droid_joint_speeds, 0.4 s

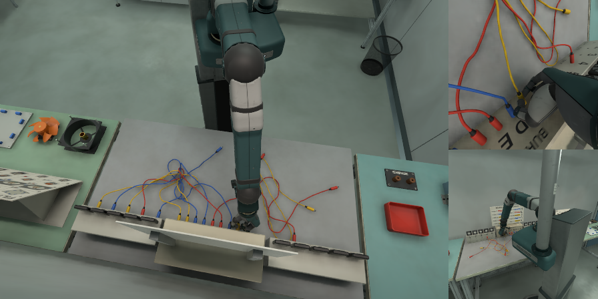R joints 4 74 75 8 -91, 684 -77 45, 28 -62 -73, 28 78 -56, 2, tips 18 34 106, 19 56 108, 7 45 63. Torso joints 867. Base. Camera 790 -132 943, -44 6 -90, 17 98 -1

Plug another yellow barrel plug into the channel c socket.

[0.00, 0.00, 0.00, 0.00, 0.00, 1.00, 0.001, 0.010, -0.008, 0.003, -0.010, -0.008, 0.000, 0.000, 0.000, 0.000, 0.000, 0.000, 0.000]
